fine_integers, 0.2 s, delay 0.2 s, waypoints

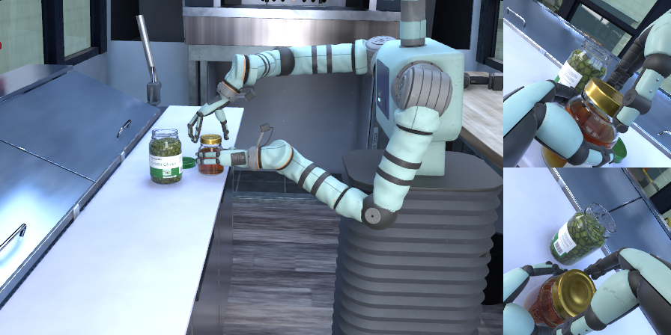R 549 43 1012, -1 -1 -100, 96 27 -2, 74, tips 12 -5 104, 17 80 107, 3 83 106. L 551 42 965, 72 -67 -15, -68 -73 0, 58, tips 13 -4 104, 19 -75 105, 4 -76 105. Camera 377 1508 1434, 4 -94 -33, -100 -5 2
54895,4334,101210,-18905,-25026,252,7355,1233,-469,10431,1744,7956,10696,349,8334,10552,55061,4219,96482,19285,-7584,16658,5827,1290,-444,10416,1850,-7492,10501,389,-7570,10510

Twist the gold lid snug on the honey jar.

55083,4537,101210,-6275,-30720,66,7443,1230,-521,10443,1791,8346,10582,350,8355,10551,55101,4232,96481,19275,-7627,16657,4368,1548,-4044,9808,1678,-4920,10192,368,-6190,10307
